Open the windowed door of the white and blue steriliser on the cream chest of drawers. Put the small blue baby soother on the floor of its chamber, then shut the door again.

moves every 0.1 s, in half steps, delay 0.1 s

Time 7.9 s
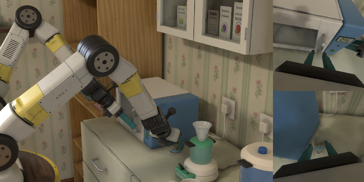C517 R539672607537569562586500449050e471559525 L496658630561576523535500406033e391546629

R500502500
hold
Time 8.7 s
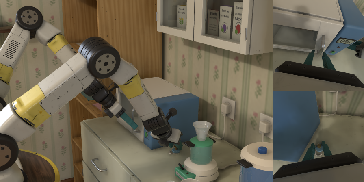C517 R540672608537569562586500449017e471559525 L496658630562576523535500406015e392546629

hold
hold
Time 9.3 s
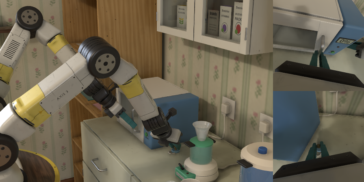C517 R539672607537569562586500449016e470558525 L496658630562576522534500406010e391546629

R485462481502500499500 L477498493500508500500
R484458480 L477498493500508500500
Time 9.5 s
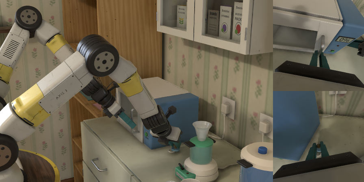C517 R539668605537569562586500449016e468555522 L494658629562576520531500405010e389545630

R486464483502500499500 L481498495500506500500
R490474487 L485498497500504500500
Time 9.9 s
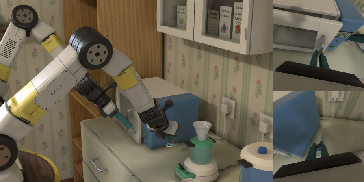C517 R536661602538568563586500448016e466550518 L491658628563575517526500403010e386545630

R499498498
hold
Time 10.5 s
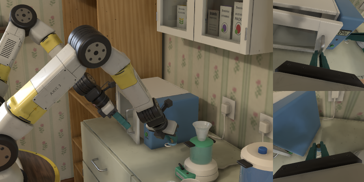C517 R533661601538568563586500449016e462547520 L487658627564575515523500403010e381544631

R415496476 L411498494500516500500
R405496476 L403498503500518500500
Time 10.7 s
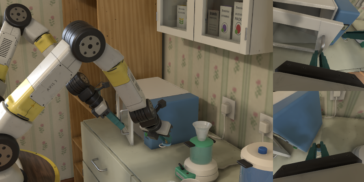C517 R525661599538568563586500449016e456543523 L479658626565575511516500401010e372543632

R400496479 L401498509500518500500
R399500501500504500500 L401498519501518502500
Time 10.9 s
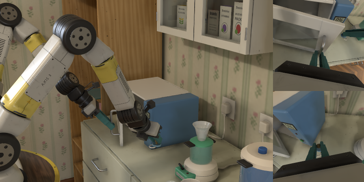C517 R514660596538568563586500448016e449538525 L468658626566575506508500400010e360543633

R406502526502508499500 L403498525500518503500
R429506556502510499500e436500581 L406498536500518503500
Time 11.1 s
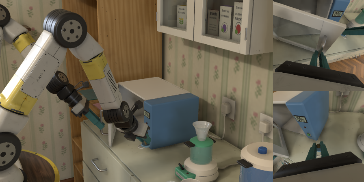C517 R503660598539568562585500447016e442536531 L457658628566575500500500400010e348543632

R453508580503512498500e426516607 L408498542500518500500
R467508594503514498500e412530620 L414500550500518500500
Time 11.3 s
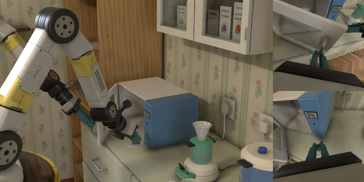C517 R496661605542567561582500443016e434537542 L446658632566575495493500400010e337545630

R475506598503514498500e391542627 L419500556500518503500
R484506599505514496500e378558624 L424500562500518503500
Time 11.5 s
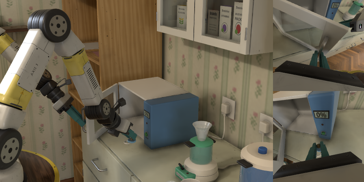C517 R493662616546566560579500439016e423542556 L437658638566575490484500401010e329546628

R488506601505512493500e381572611 L431500567500518503500
R501506601507512492500e402582595 L441500567500516503500
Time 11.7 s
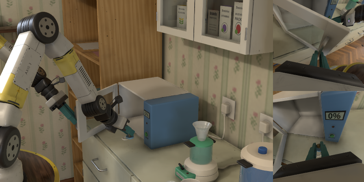C517 R492663627549565558576500435016e410549568 L428658644564575485477500403010e324548628

R517508599509510493500e429588581 L454500561498512501500
R536508591511506491500e462590568 L469500548498508501500
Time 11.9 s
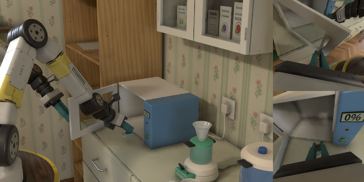C517 R492664639553562558574500432016e402558577 L422658652563575480470500405010e322551629

R551508582511504489500e487592558 L479500534501506502500
R558508567511502489500e503586549 L491500517
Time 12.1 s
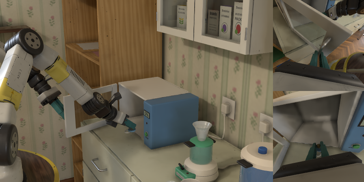C517 R497665649557558559572500431016e400568583 L419658657563575478467500406010e321552630

R556506555511500491500e508582539
R546510543508500494500e512574531 L503500500498500501500
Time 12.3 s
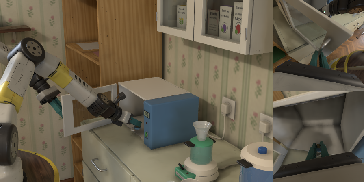C517 R503666657559553561572500431016e401576587 L418658658562575478466501406010e321552630

R538516532506500495500e513564526
R526518520e512552519
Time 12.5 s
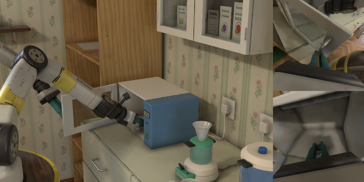C517 R508667662560550562572500431016e402583590 L418658658562575477466500406010e321553630

R516516510e509536511
R507510502502500499500e505520506
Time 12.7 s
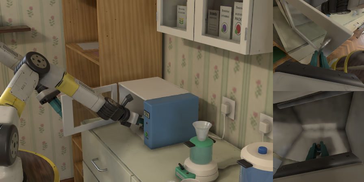C517 R510669664560549563572500431017e403587591 L418658658562575477465500406010e321553630

R503504498
hold
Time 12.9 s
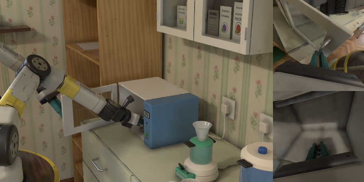C517 R511670665561548563572500431016e403588591 L418658658562575477465500406010e321553630

hold
R500500497500500500525
hold
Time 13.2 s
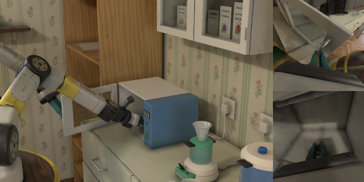C517 R511670664561548563572500431016e403588592 L418658658562575477465500406010e321553630

hold
hold
hold
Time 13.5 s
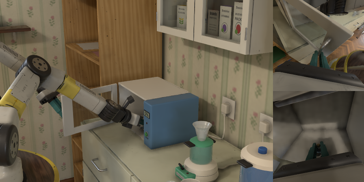C517 R511670664561548563572500431024e403588592 L418658658562575477465500406010e321553630

hold
hold
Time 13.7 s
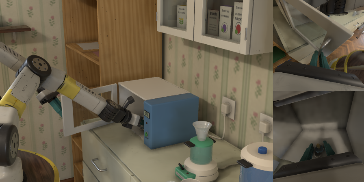C517 R511670664561548563572500431041e403588592 L418658658562575477465500406010e321553630

hold
R490494487498500501500e489496499
R474492470495500504500e468488498
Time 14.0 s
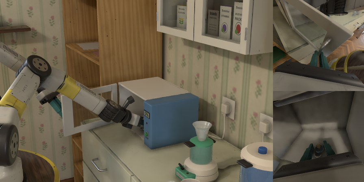C517 R511670664560549563572500431041e402587591 L418658658562575477465500406010e321553630

R454488452494500505500e449478494 L511500489500496500500
R439486436492500509500e445456485 L522500470500492500500
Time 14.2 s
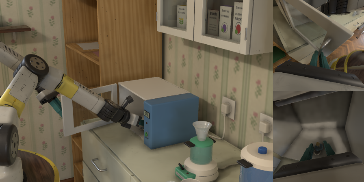C517 R507670660560551562572500431041e396585591 L418658658562575478466500406010e321552630

R437482423490502510500e455434472 L539500452500488500500
R440480415490502510500e466424463 L555500437500484500500
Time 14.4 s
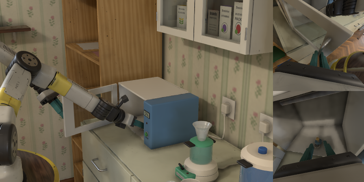C517 R500668652558555560572500431041e391578588 L420658654563575480470500405010e322550628

R455478408490504510500e479422460 L568500431500480500500
R478474400490508510500e495424458 L576498432500480500500
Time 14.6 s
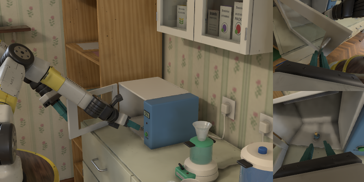C517 R493665643556559558571500430041e388570584 L427658646564575485476500403010e326547627

R504468398491510507500 L580498440500480500500
R528466399494512505500 L585498446499480498500
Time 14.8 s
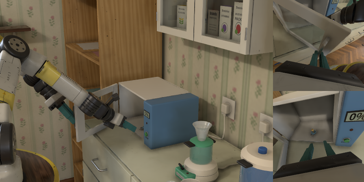C517 R492662632556563554569500428041e388562579 L435658639565576490484500401010e333545628

R541466404497512505500 L590498452499478498500
R547466404497514505500 L593498460500478500500
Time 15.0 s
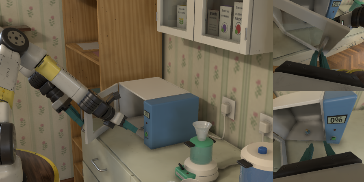C517 R496659621557565550566500425041e392556575 L445658633565576495492500400010e342543630

R547466404495514504500 L595498469500480500500
R547464407497514502500 L598496476499480498500
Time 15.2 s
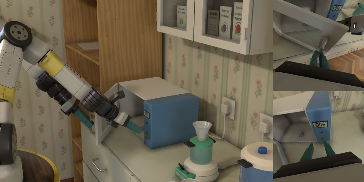C517 R501655611559567546561500421041e397550570 L455658629565576501501500400010e354542631

R545466411497512502500 L597496485499480498500
R539470421497512502500 L596496493500480497500
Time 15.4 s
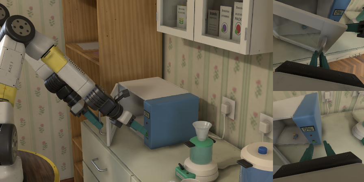C517 R506651601560568543558500418041e401545565 L466658627565576506509500400010e366542631

R532476431497510502500 L588496499500482497500
R523482449498508501500 L579496507502484499500
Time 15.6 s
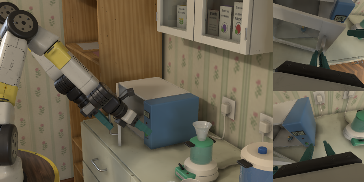C517 R510648592561569539554500416041e405541560 L477658626564576511516500401010e376543631

R514486469 L569496510502484499500
R504494486 L556496510502486499500
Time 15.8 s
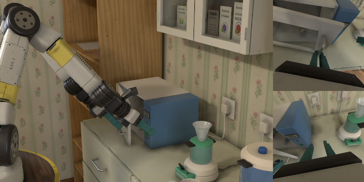C517 R513647588562569538552500415041e406539558 L485658627564576515522500403010e384544630

R501498494 L543496509500486500500
L533496510500488500500
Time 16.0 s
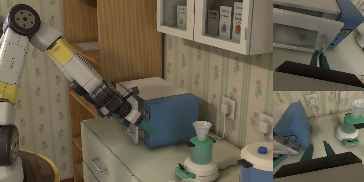C517 R513646587562569537552500415041e406539558 L491658629563576518528500404010e389544629

L523496507502490499500
L514496504502492499500
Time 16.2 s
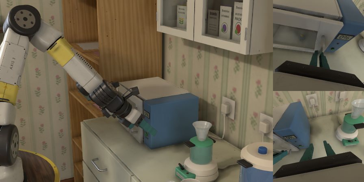C517 R513646587562569537552500414041e406539558 L495658630562576521532500405010e392545628

L508496501
hold
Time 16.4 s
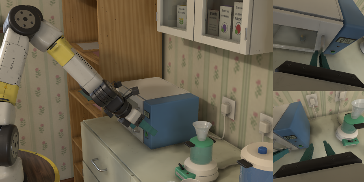C517 R513646587562569537552500414041e406539558 L496658630561576523535500406010e393545628

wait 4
R500498497
hold
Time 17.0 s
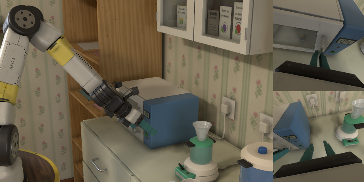C517 R513646587562569537552500414041e406539558 L496658630561576523535500406010e393545628

hold
hold
L500496500502500499520
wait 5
